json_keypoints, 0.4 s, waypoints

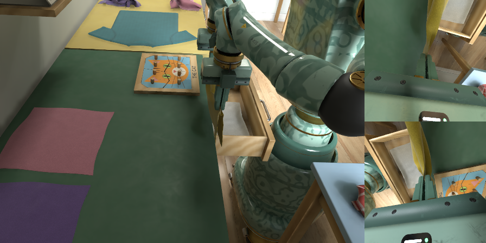R 409 31 890, 1 1 -100, 100 -5 1, 3. L 419 205 889, 0 1 -100, -100 4 0, 2. Base. Camera 577 760 1307, -9 -76 -65, -100 7 5
{"right": {"points": [408.1, 30.0, 1009.7, 397.8, 31.7, 889.7, 420.6, 30.5, 889.9]}, "left": {"points": [418.4, 203.7, 1009.2, 407.6, 205.7, 889.2, 430.0, 204.8, 889.3]}, "base": [0.0, 0.0, 0.000]}

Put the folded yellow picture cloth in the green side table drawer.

{"right": {"points": [369.6, -73.8, 985.7, 357.7, -72.5, 865.6, 382.2, -73.8, 865.7]}, "left": {"points": [379.5, 100.0, 985.4, 368.9, 102.0, 865.4, 391.0, 101.1, 865.5]}, "base": [-0.1, 0.0, 0.000]}
